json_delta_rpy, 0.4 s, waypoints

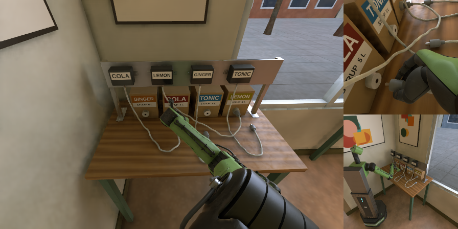R 516 -525 60, 69 -26 -68, -61 -71 -35, 21, tips 14 27 124, 23 63 125, 6 63 125, -10 43 56. Base. Head -46 40. Camera 110 -61 631, 53 -55 -65, -72 -70 0

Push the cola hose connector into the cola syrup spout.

{"arm": {"position": {"x": 0.1, "y": -1.4, "z": -0.5}, "rotation": {"roll": 0.2, "pitch": -0.3, "yaw": 0.0}, "grip": 0.07, "thumb": {"thumb_x": 3.0, "thumb_y": 19.0, "thumb_z": -5.0}, "index": {"index_x": -1.0, "index_y": -10.0, "index_z": -3.0}, "middle": {"middle_x": 0.0, "middle_y": -7.0, "middle_z": -3.0}, "ring": {"ring_x": 0.0, "ring_y": -0.2, "ring_z": 0.3}}, "head": {"pan": 0.1, "tilt": 0.0}}
